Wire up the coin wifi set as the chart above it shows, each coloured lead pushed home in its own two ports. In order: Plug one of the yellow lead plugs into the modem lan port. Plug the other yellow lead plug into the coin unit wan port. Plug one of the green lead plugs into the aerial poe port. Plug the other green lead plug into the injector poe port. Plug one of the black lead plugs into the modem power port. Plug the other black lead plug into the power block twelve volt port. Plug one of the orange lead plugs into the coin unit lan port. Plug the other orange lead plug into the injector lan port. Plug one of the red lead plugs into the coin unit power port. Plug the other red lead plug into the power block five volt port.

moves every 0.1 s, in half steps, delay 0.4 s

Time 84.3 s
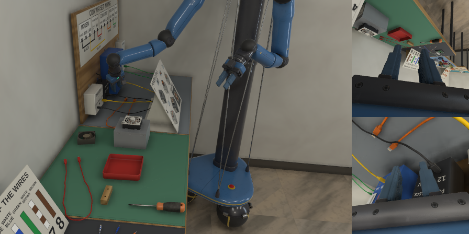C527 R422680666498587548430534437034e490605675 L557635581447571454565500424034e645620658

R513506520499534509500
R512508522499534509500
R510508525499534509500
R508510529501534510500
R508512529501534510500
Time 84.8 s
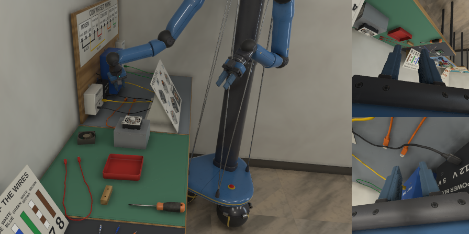C527 R426681671508588546411528463034e490607678 L557635581447571454565500424034e645620658

R507514530501534510500
R505520529501534510500
R505530529502532511500
R504538524502524508500
R502540515501514506500
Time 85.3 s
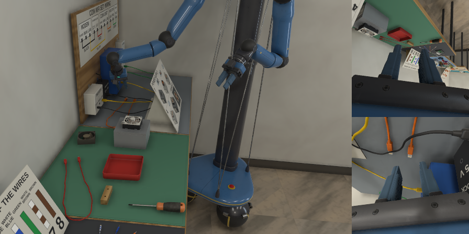C527 R429684679515589543402519495034e491608683 L557635581447571454565500424034e645620658

R500530507500508504500
hold
R500502500
hold
hold
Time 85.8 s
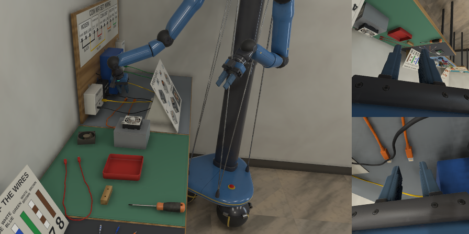C527 R430693684517590541402512515034e488607684 L557635582447571454565500424034e645620658

R503518502501500503491
R505536503498500506500
R505542503497500508500
R505538503497502508500
R505532503498500506500
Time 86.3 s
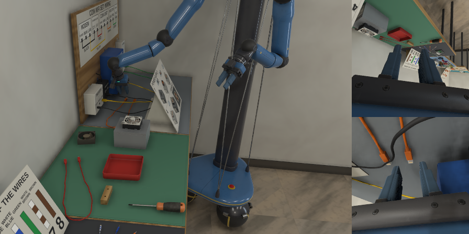C527 R430695684516590541402511515034e488607684 L557635581447571454565500424034e645620658

R503526502498500506500
R502514501
hold
hold
R500500500500500500475
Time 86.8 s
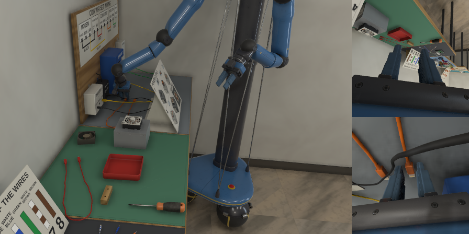C527 R431705685511591539401505515025e487606684 L557635581447571454565500424034e645620658

hold
hold
hold
hold
hold
R500496500
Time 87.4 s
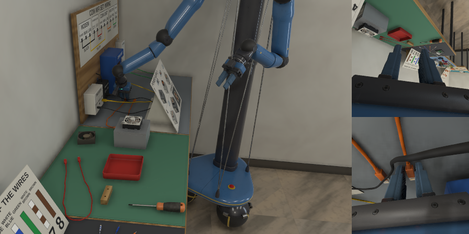C527 R431706685510591539401504515013e487606684 L557635581447571454565500424034e645620658

R497474498500500496500
R493450496502498489500
R494438494505498489500
R494432494504498490500
R496422495502492494500
R497414498499484497500
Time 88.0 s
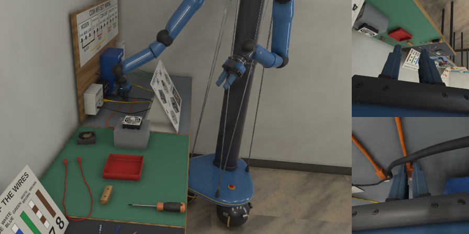C527 R431702685512591539401507515013e488607684 L557635581447571454565500424034e645620658

R501412503498474496500
R500416507498466496500
R501426513499464497500
R504438517498462499500
R505450522500462500500
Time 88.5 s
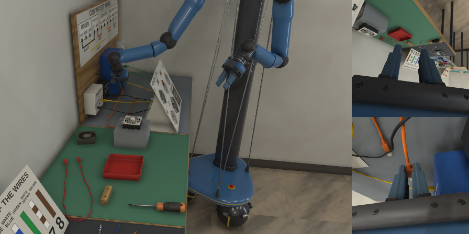C527 R429681683513590541401512506013e496612687 L557635581447571454566500424034e645620658

R509462527499464502500
R508472531498464503500
R509480534498462503500
R509486539499462502500
R505494541500464504500
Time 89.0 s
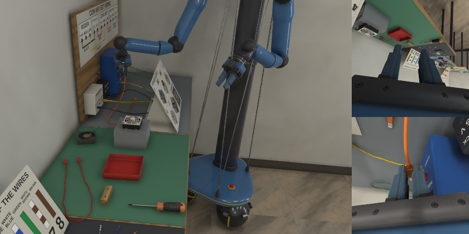C527 R430663688499591542405513471013e507617691 L557635581447571454565500424034e645620658

R503502544500464504500
R502508546498462503500
R500512548498462503500
R501514550498464503500
R498518551498464503500
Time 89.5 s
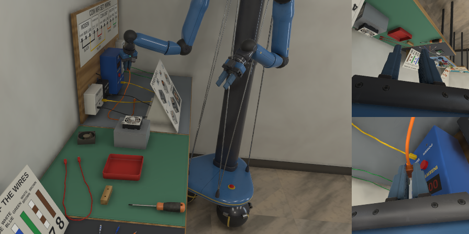C527 R432659698482591536421509439013e520621697 L557635581447571454565500424034e645620658

R498520551498464503500
R497522553496464502500
R496524552496462502500
R497526553499462502500
R497524553499464502500
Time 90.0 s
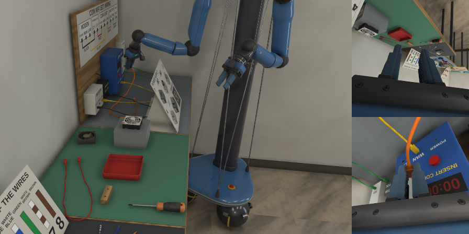C527 R432664712469592525447505415013e530623701 L557635582447571454565500424034e645620658

R496522547497468501500
R498518541497472501500
R498514529499480502500
R500510519500488500500
R499504509500494500500
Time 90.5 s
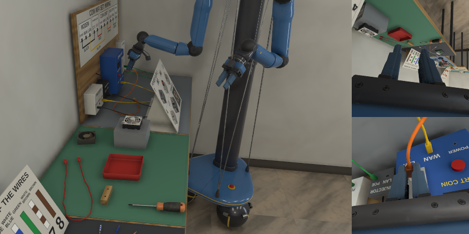C527 R431670726461592509480501402013e531623703 L557635581447571454565500424034e645620658

hold
hold
hold
hold
hold
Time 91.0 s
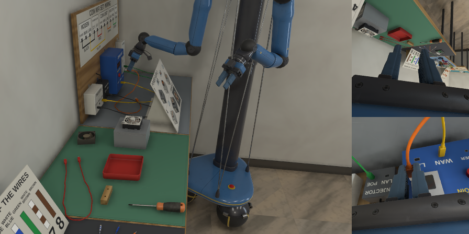C527 R431673732460591503493500400013e530623704 L557635582447571454565500424034e645620658

hold
hold
hold
hold
hold
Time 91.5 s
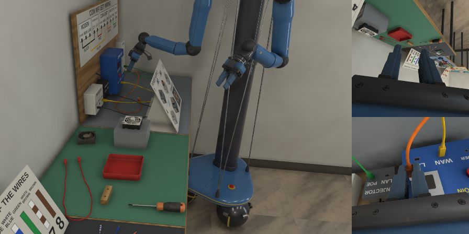C527 R431673732460591503493500400013e530623704 L557635582447571454565500424034e645620658

hold
hold
hold
hold
hold
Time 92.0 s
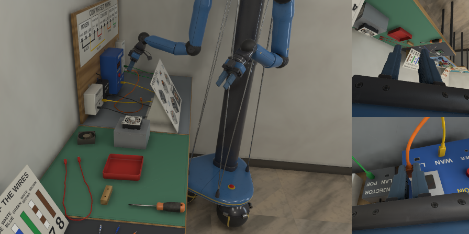C527 R431673732460591503493500400013e530623704 L557635581447571454565500424034e645620658

hold
hold
hold
hold
R500516496
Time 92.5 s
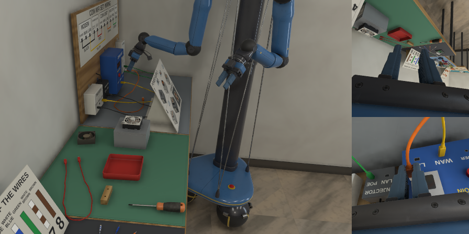C527 R431673732460591503493500400013e530623704 L557635581447571454565500424034e645620658

R498534492
R499542490
R499542490
R498542489
R496538491
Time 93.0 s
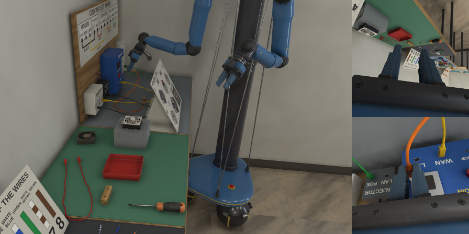C527 R431676731460591503493500400013e530623704 L557635582447571454565500424034e645620658

R492528495
R485516498
R482506498
R484500499
R490498501
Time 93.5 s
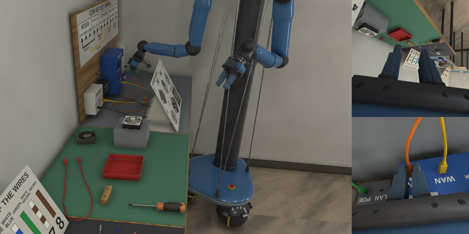C527 R430687729460591503493500400013e529623704 L557635581447571454565500424034e645620658

hold
R493500500
hold
hold
hold
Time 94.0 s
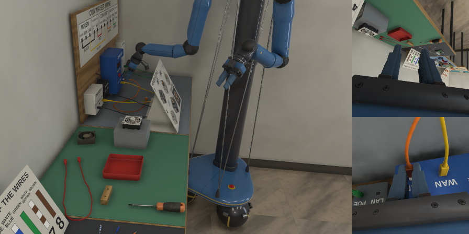C527 R427689729460592503493500400013e526622705 L557635581447571454565500424034e646620658

hold
hold
R487500501
R480500502501500503500
R477500502
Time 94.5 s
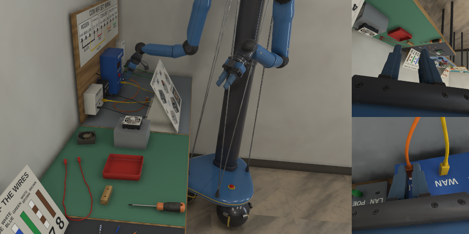C527 R427689729460592503493500400013e526622705 L557635581447571454565500424034e645620658

R473500502500500504500
R473502502500500507500
hold
R482500503501500503500
R482498503501500498500
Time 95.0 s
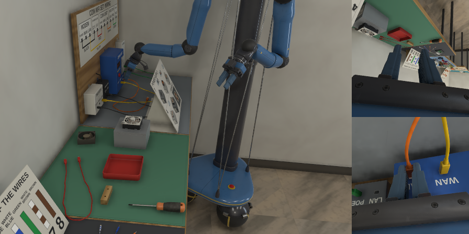C527 R425689729460592503493500400013e523622706 L558635581447571454565500424034e646620658

R487500501
R494500501
R500500500
R507500500
hold
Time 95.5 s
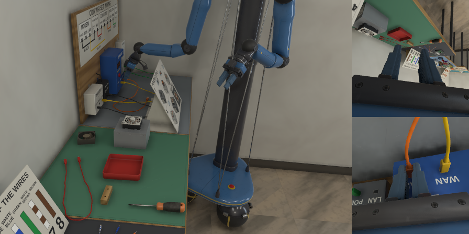C527 R424689729461592503493501400013e523622706 L558635581447571454565500424034e645620658

hold
hold
R506500499499500497521
hold
hold
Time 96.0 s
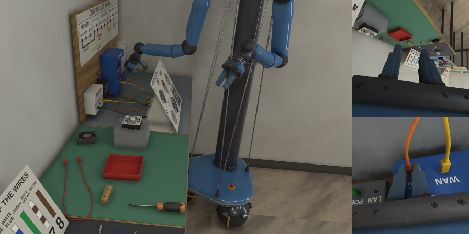C527 R424689729459591503493501400013e524622705 L557635582447571454566500424034e645620658

hold
R502498501
hold
R500496500
R507478500
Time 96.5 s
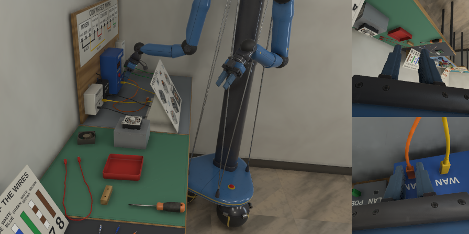C527 R425689729460592503493501400034e524622705 L557635582447571454565500424034e645620658

R515460498499504497500
R522462495498512492500
R525476494497518486500
R527488491495524482500
R530494491494528480500
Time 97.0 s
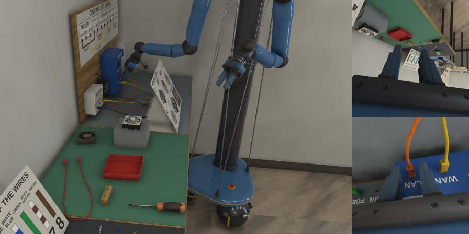C527 R426685729461592503493500400034e526622705 L557635582447571454565500424034e645620658

R531498489492528479500
R529500488492530479500
R530502486491530480500
R531504484489530481500
R530504483489530481500
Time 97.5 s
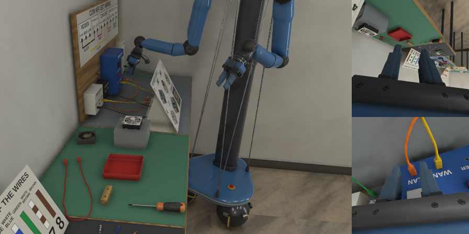C527 R434680726476597506472499404034e526622704 L557635581447571454565500424034e645620658

R528502482489530481500
R527504479486530481500
R527504479485530483500
R527504479485530483500
R527504477485530483500
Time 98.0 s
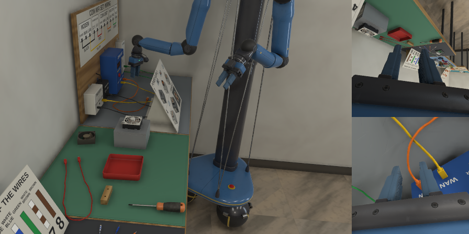C527 R442681722495600500445498417034e523622705 L557635581447571454565500424034e645620658

R527506477484530485500
R525506476484532488500
R523506475483532489500
R523506475481530488500
R523506475480530490500
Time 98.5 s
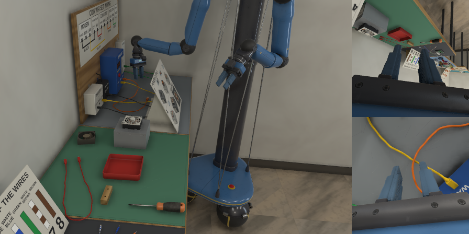C527 R450682716509598485423498437034e522622705 L557635582447571454565500424034e645620658

R523506472482532491500
R521506471481532493500
R520506472480530494500
R520508472480530494500
R519512470480530494500
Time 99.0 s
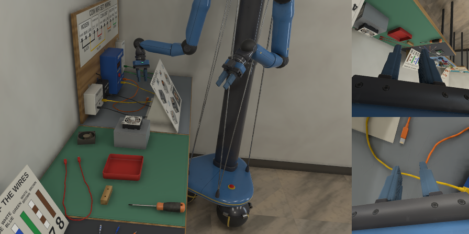C527 R456684709512593465407498463034e526622705 L557635581447571454565500424034e645620658

R518518469481530497500
R517524470482528498500
R512530474487522499500
R506532480491514499500
R501520487
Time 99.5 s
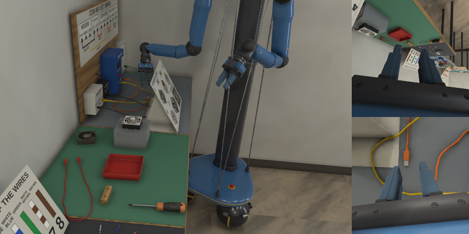C527 R461687700504584446400500492034e533623703 L557635581447571454565500424034e645620658

R500508496
hold
hold
R503514492499500502488
R502532485
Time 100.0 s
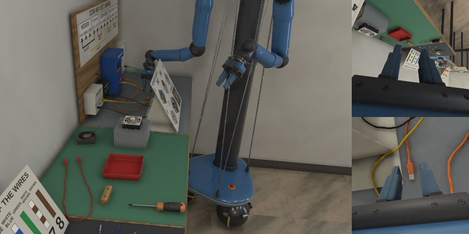C527 R464694695496579438400501507034e536623702 L557635581447571454565500424034e645620658

R502538482502502501500
R501536484
R500532488
R500524493
R500512496
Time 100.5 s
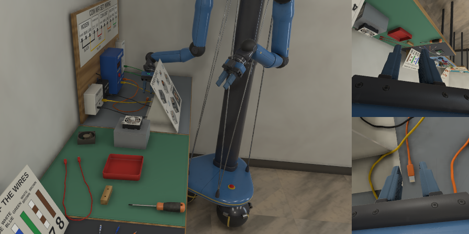C527 R464699693496578438400500507034e536623702 L557635581447571454565500424034e645620658

hold
hold
R500500500500500500478
hold
hold
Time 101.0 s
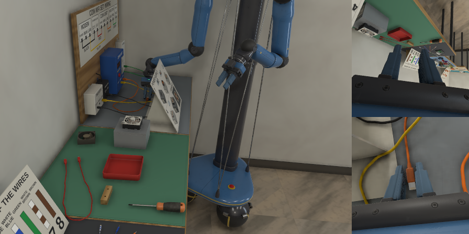C527 R464705690495579439400500507022e535623702 L557635582447571454565500424034e645620658

hold
hold
hold
R499494502
R498474506
R499454516
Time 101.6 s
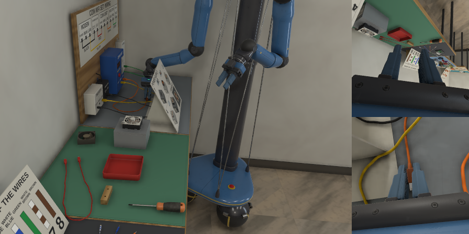C527 R464705690495579439400500507013e535623702 L557635581447571454565500424034e645620658

R496446536500498500500
R497448557501494498500
R495468582503490499500
R493490600504488500500
R493500607506486499500
R492500609507486497500
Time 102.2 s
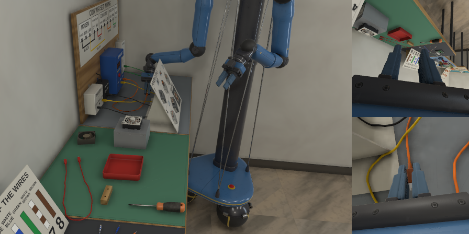C527 R463695696495579439400499506013e535623702 L557635581447571454565500424034e645620658

R492500609507486500500
R493502607507486500500
R492514594506488499500
R488526578504490500500
R485536557503490502500
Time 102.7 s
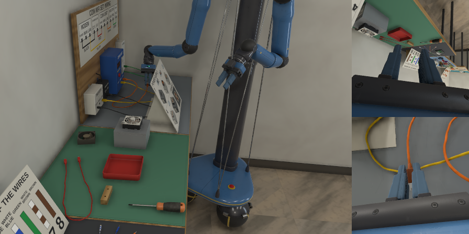C527 R462692724502582442400500495013e521621714 L557635582447571454565500424034e645620658

R485542538503492499500
R487540525503494499500
R489534517
R495518508502498501500
R498504503
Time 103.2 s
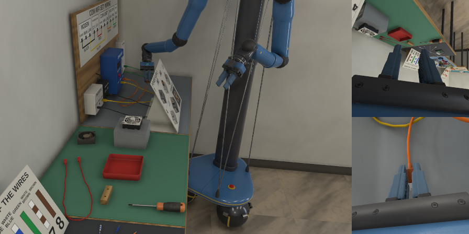C527 R459699745508583445401499485013e505612730 L557635582447571454565500424034e645620658

hold
hold
R500500500500500500515
R500500500
hold
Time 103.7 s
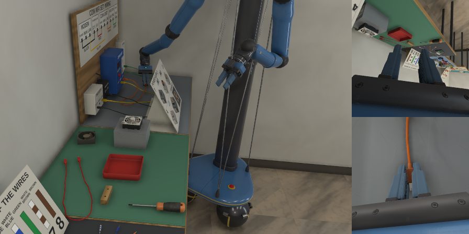C527 R457705748509584446402500482013e499607737 L557635582447571454565500424034e645620658

hold
hold
R500500500508500503500
R500502500517500504500
R501502498526502504500
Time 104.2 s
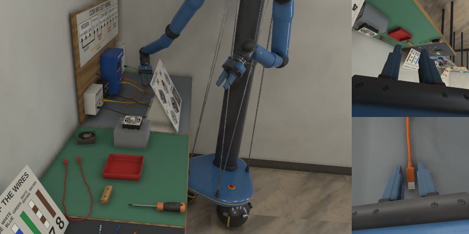C527 R457705748509584446402500482028e499607737 L557635582447571454565500424034e645620658

R500500500533502504500
R503500499536502506500
R500500500538502508500
R499502502536502506500
R499502502536500506500
